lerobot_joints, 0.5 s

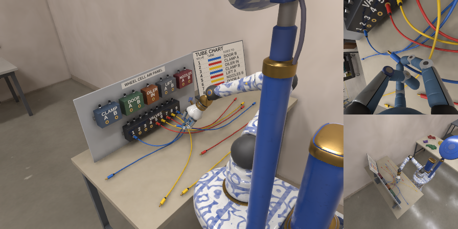R joints 89 65 74 112 134 -32 -37, 530 -165 109, 51 38 -77, -63 -45 -64, 15, tips 0 28 100, 10 2 143, -8 2 143. Torso joints 576. Base. Camera -231 572 814, 65 -57 -51, -70 -71 -9
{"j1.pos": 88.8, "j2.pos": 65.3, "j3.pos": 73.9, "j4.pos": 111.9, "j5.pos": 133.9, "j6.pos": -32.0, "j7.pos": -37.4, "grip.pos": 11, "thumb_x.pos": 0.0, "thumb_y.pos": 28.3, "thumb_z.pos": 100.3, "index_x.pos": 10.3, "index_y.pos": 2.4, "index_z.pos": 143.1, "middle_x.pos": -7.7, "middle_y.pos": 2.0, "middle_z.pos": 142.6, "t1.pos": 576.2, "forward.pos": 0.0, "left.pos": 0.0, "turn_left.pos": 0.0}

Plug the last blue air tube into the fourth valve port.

{"j1.pos": 65.2, "j2.pos": 40.5, "j3.pos": 49.6, "j4.pos": 119.7, "j5.pos": 134.2, "j6.pos": -3.5, "j7.pos": -0.8, "grip.pos": 0, "thumb_x.pos": 0.0, "thumb_y.pos": 28.3, "thumb_z.pos": 100.3, "index_x.pos": -3.1, "index_y.pos": 2.9, "index_z.pos": 137.0, "middle_x.pos": 6.9, "middle_y.pos": -0.1, "middle_z.pos": 133.9, "t1.pos": 576.1, "forward.pos": -0.2, "left.pos": 0.0, "turn_left.pos": 0.0}
